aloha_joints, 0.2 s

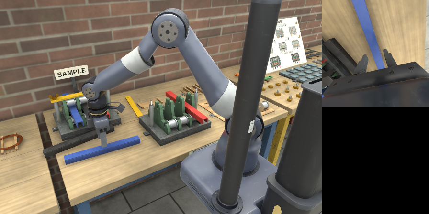R joints -48 46 78 0 56 -37, 397 376 53, 0 0 -100, -100 9 0, 48. Torso joints 484. Base. Camera -374 558 633, 75 -44 -50, -50 -86 0
[-0.837, 0.798, 1.361, 0.003, 0.979, -0.649, 0.44, 0.484, 0.000, 0.000, 0.000]

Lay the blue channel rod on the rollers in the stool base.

[-0.837, 0.802, 1.366, 0.004, 0.966, -0.656, 0.44, 0.484, 0.000, 0.000, 0.000]
